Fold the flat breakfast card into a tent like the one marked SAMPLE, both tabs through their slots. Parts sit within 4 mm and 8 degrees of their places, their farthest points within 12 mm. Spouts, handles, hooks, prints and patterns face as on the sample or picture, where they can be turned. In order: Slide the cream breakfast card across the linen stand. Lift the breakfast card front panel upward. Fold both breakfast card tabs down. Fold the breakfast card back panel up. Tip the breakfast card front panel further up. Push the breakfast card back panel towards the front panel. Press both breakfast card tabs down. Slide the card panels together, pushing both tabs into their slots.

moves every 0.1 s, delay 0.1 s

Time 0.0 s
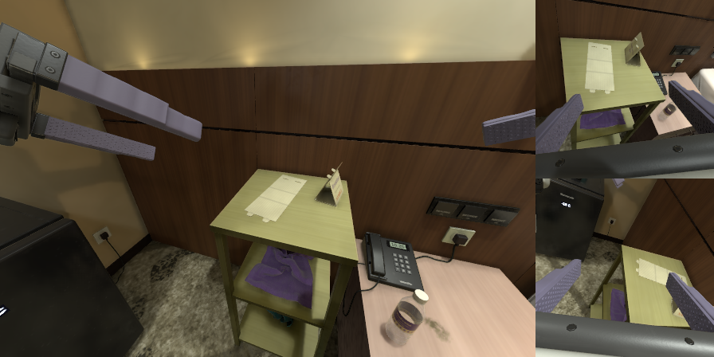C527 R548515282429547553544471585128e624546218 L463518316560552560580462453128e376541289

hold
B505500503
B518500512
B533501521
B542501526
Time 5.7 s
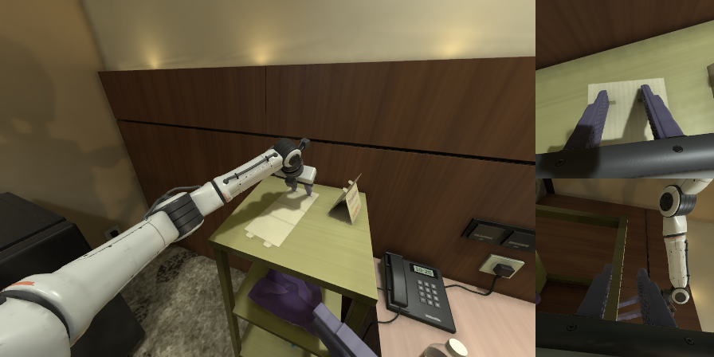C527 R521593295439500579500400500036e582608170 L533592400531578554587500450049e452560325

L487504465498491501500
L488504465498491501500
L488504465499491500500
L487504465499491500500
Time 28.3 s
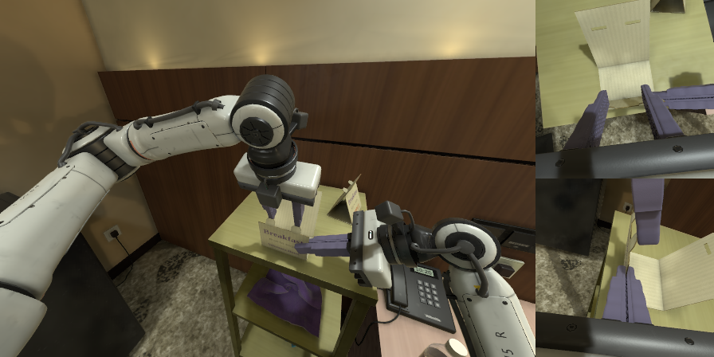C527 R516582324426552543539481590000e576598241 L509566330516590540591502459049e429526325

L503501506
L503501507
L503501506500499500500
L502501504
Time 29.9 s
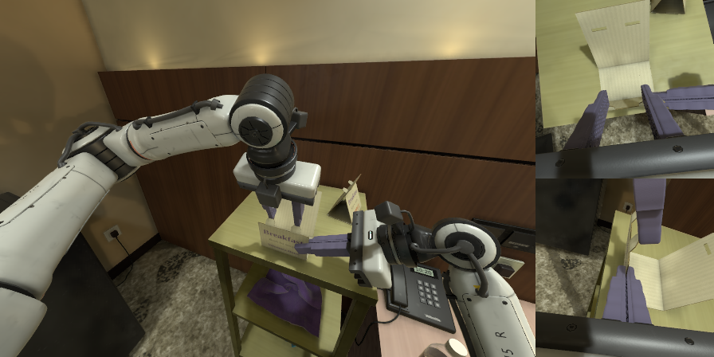C527 R516582324426552543539481590000e577598242 L509566330517590541591501460049e429526325

L502502505499500500500
L503502506
L503501506
L502500504
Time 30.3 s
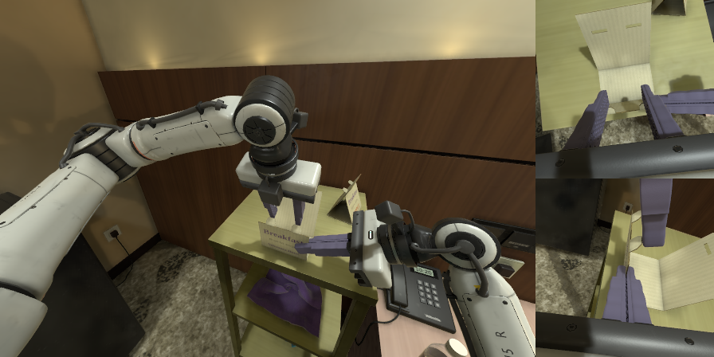C527 R516582324426552543539481590000e577598241 L510566331517590540592501460049e429526325

hold
hold
L499500497
L497501493
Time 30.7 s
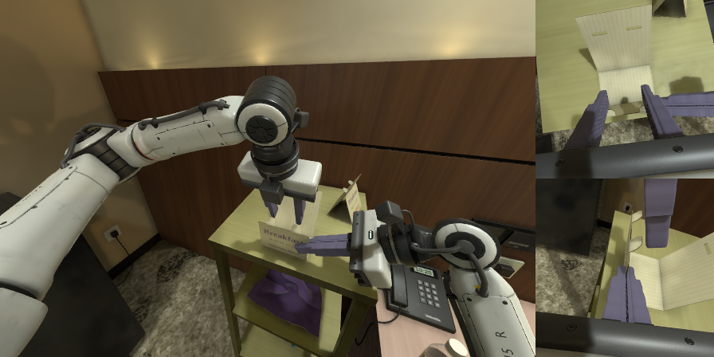C527 R516582324426552543539482590000e576598241 L510566332517590540591501460049e429526325

L496501492
L496501493
L498503495
hold
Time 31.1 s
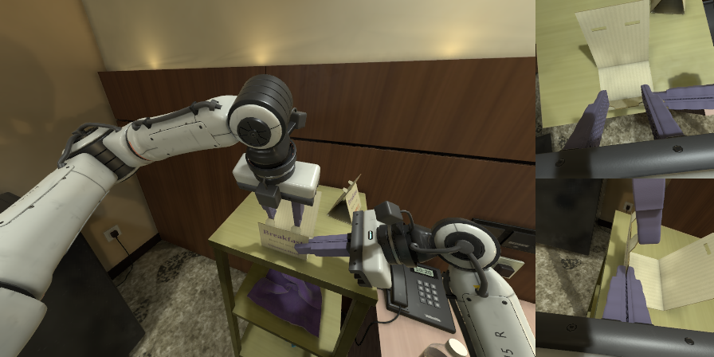C527 R516582324427553543539481590000e577598242 L509566330517590541592501460049e428526325

hold
hold
hold
L500502499
R500500501 L500501498
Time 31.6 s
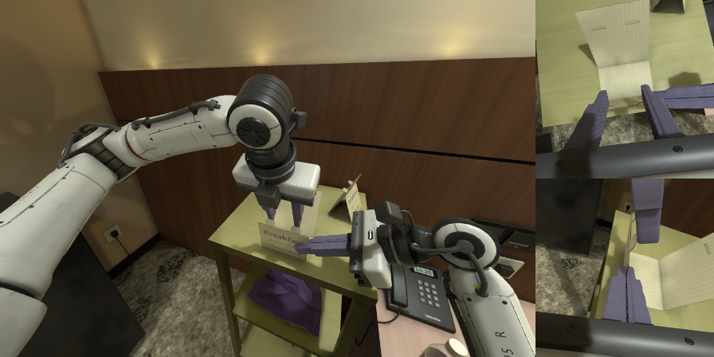C527 R516582324427553543539481590000e577598242 L509566329517590541592501460049e429526325

L500501499
hold
hold
hold
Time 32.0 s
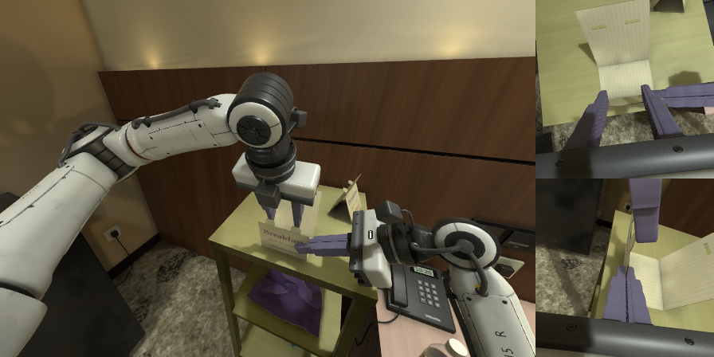C527 R516582324426553543539481590000e577598242 L509565329517590540592501460049e429526325

hold
L501501502
L502501504
L503501506
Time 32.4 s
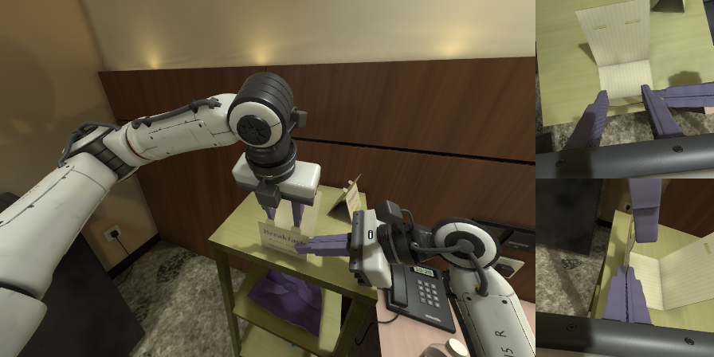C527 R516582324426553543539482590000e577598242 L509565329517590540591501460049e429526325

L503500507
L503499507
L502499505
L501500503
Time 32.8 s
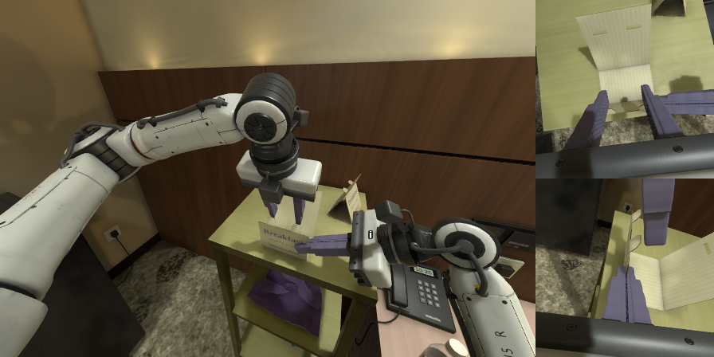C527 R516582324426552543540482590000e576598242 L510565332517590540591501460049e429526325

L501500501
hold
hold
R500500501497500501500e496500503 L502498506501500500500
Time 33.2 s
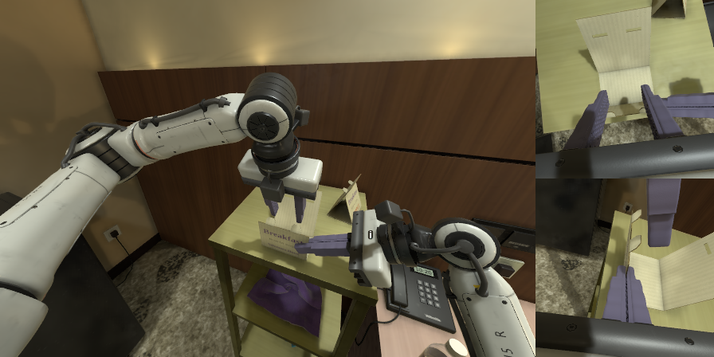C527 R516582324426552543540482590000e576598241 L510565333517590540591501460049e429526325

R501500502494500503500 L506497513503500499500
R502500505490500505500 L511495524505500498500e501497500
R503500506487500506500 L514492534507500497500
R503501506485500506500 L517490540508500496500
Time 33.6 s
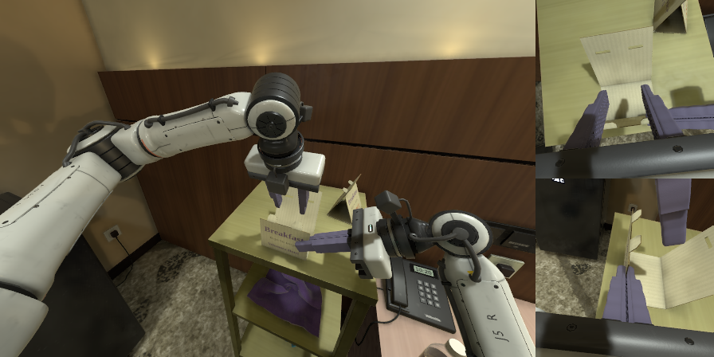C527 R517582326423553537540494591000e575596244 L514564341518587545591501460049e430526325

R503501506485500506500 L518490542509500495500
R503501506485500506500 L518491541509500496500
R503502506485500506500 L517494539508500496500
R503502506486500506500 L513503531506500497500
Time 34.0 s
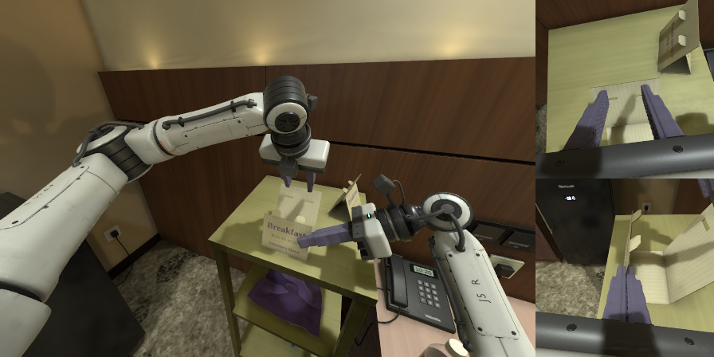C527 R518582328418552524539520590000e575591250 L521560359523580555592501460049e433526325

R503502506486500506500 L509512522
R502502505489500505500 L507514514
R501502504493501503500 L504511508
R500501502497501501500 L500506501
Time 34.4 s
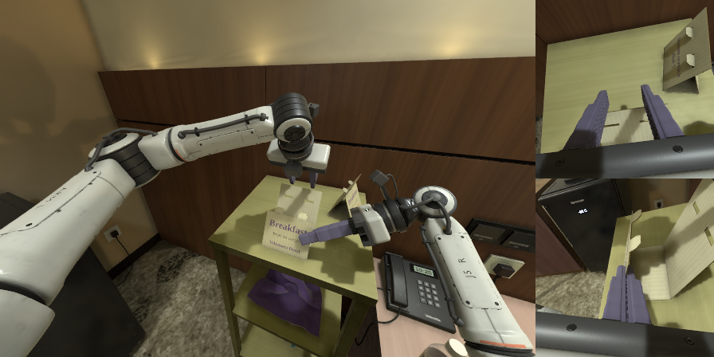C527 R519582330414548514536539585000e574585254 L525563367524578558592501460049e436529326

L497502495501500500500
R500500500500500500500 L495497489502500499500
L494494485503500498500
L492492480504500498500
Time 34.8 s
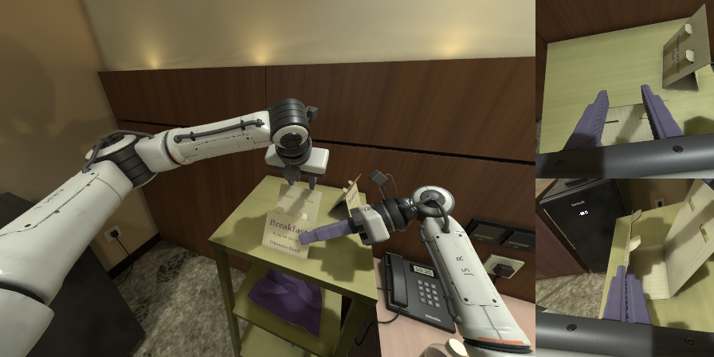C527 R519583331413548513536542584000e574585255 L524564364525576560592501460049e434530326

L490493476505500498500e487494497
L489495474505500498500
L489498474505500498500
L491500480504500498500
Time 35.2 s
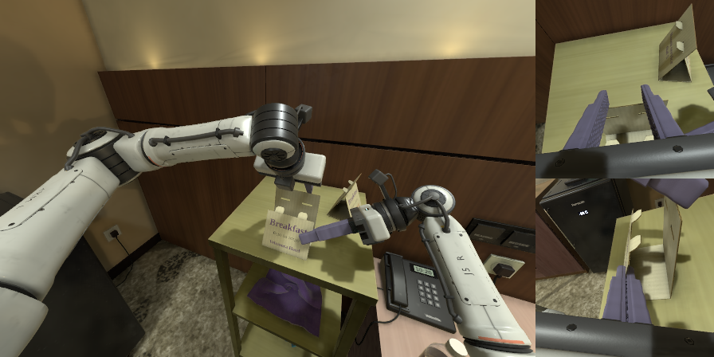C527 R519582331413548513536542584000e574585255 L519560354528570566592501460049e429528325

L494502487502500499500
L497502494
hold
hold
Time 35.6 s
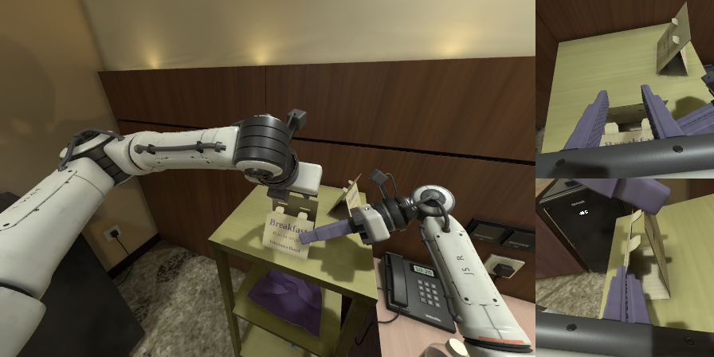C527 R519582331413548513536542584000e574584255 L517560349529567569592501460049e426528325

hold
L499502498501500500500
R500501501499500501500 L498502495
L497502493501500500500
L497503492501500499500
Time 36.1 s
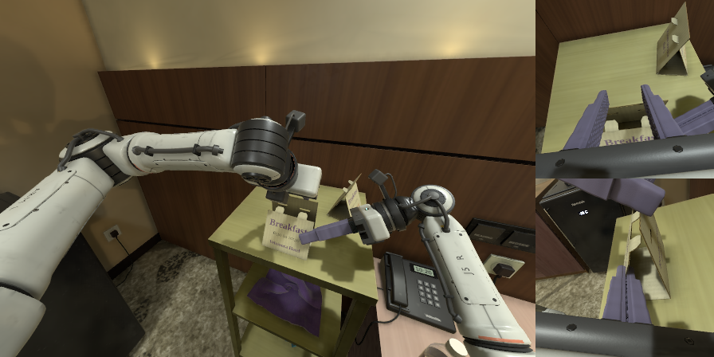C527 R519582331413548513536542583000e574584255 L517560348530566569592501460049e426528324

L496503492502500499500
L496504492
R500500500 L497504492501500500500
R500500500501500500500 L497504492502500500500
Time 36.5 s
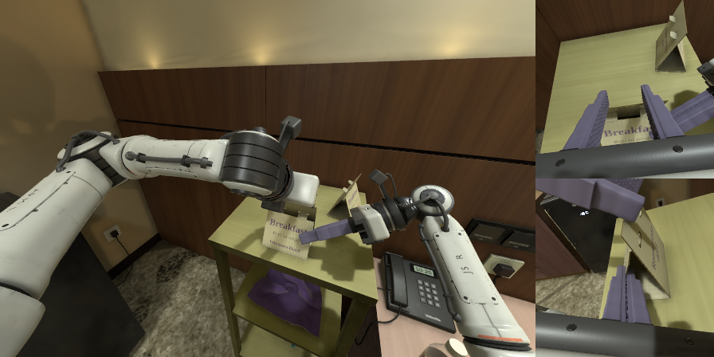C527 R519582331413548513536543583000e574584255 L515561344531563571592501460049e425528324

R500500499502500499500e497503499 L497504493502500499500
R500500499502500499500 L497504493501500499500
R499500500501500500500 L496504493501500500500
L497504494
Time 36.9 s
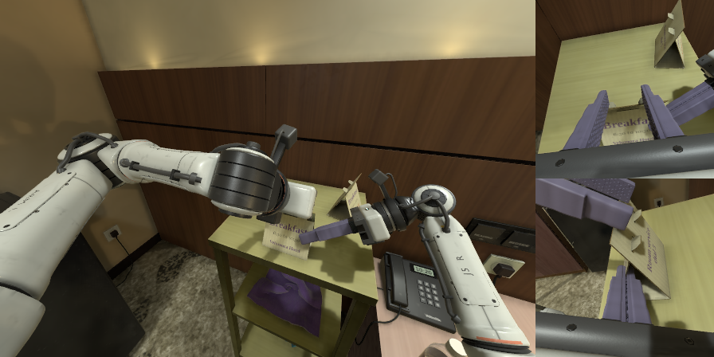C527 R519582331414549514536540584000e573585255 L513562340531561573592500460049e425529324

hold
L500503498
L503501504498501501500
L505499509497501502500
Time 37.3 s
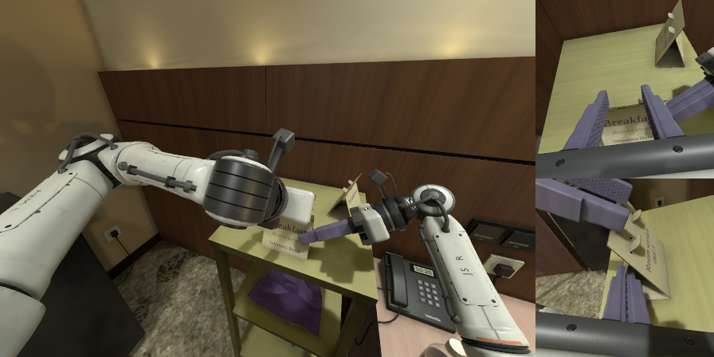C527 R519582330414549514536540584000e573585255 L513563339531560574592501461049e425529325

L504498508
hold
hold
hold
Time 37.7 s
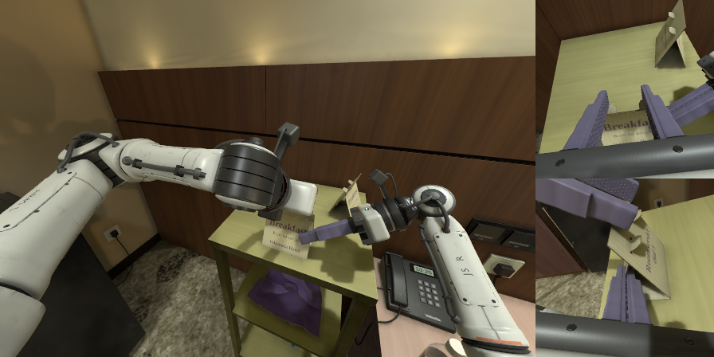C527 R519582331414548514536540584000e573585255 L514562342531562572592501460049e425529324

R500500500500500500512
hold
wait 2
R501500500 L500499500500500500513
R506497499 L500495501
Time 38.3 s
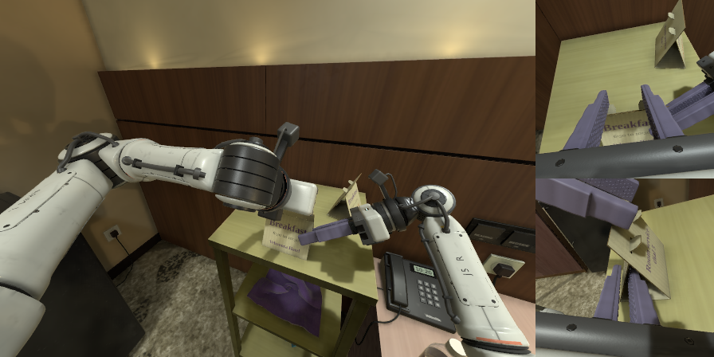C527 R519582331414548514536540584012e573585255 L514562342531562572592501460049e425529324

R513493498 L501489502500500500539
R521487496e518491498 L502483502
R528483495500500500540e526486497 L502479503500500500540
R533478496500500500540e530480498 L502477504
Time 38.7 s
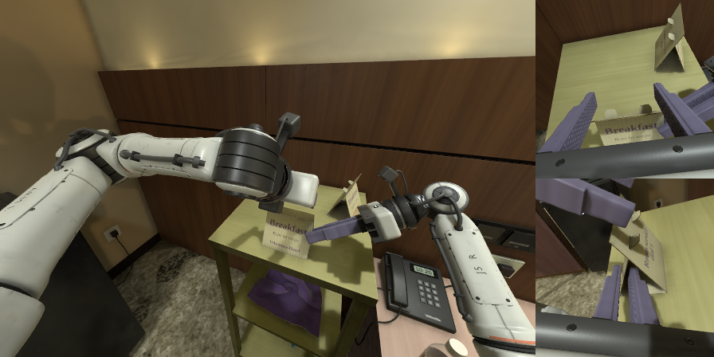C527 R524579330414548514536540584012e578583255 L514558342531562572592501460088e426527324

R534476498500500500540e529476499 L501478504500500500518
R526480498500500500540e520481499 L501482503
R516487499500500500540e513487499 L501487501
R507495500500500500540e507493499 L501494501
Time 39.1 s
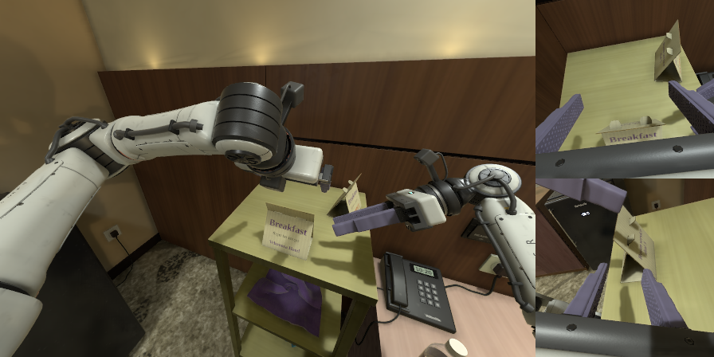C527 R538570328414549514537540584052e589574254 L515548344531562572592501460128e426523323

R502499500500500500540
R500500500500500500540 L500500500
R499500500500500500532
hold
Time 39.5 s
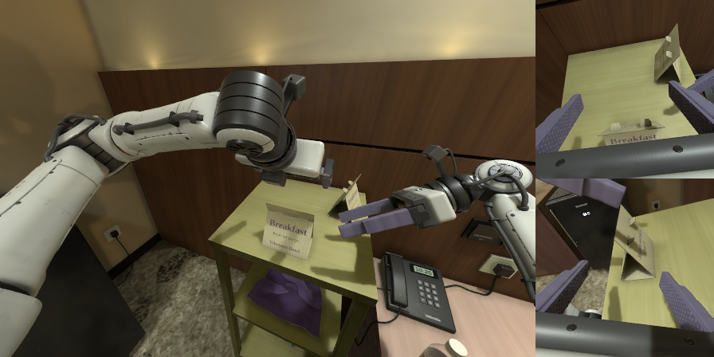C527 R540569328414549514537540584117e591573254 L515547344531562572592501460128e427522323

hold
hold
hold
hold
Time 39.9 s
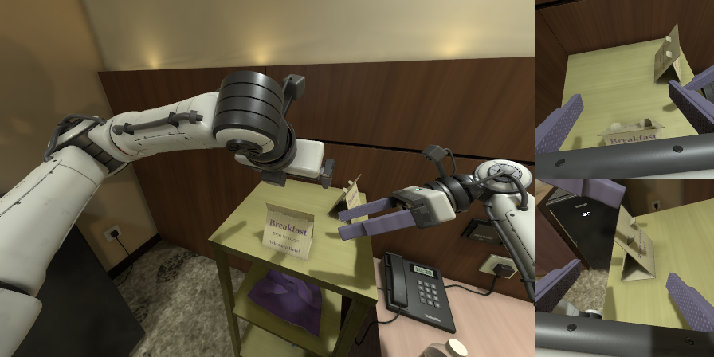C527 R540569328414549514537540584128e591573254 L515547344531562572592501460128e427522323

hold
hold
hold
hold
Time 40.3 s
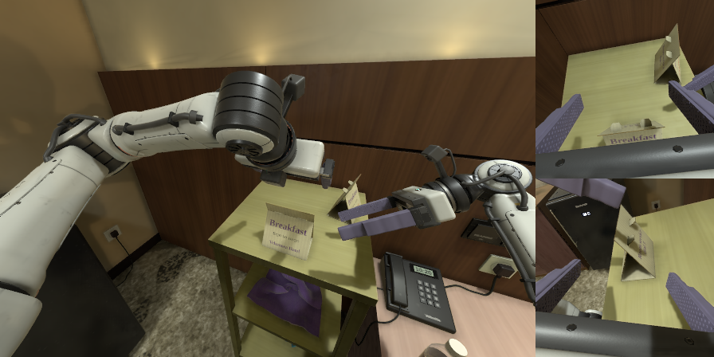C527 R540569328414549514537540584128e591573254 L515547344531562572592501460128e427522323

done
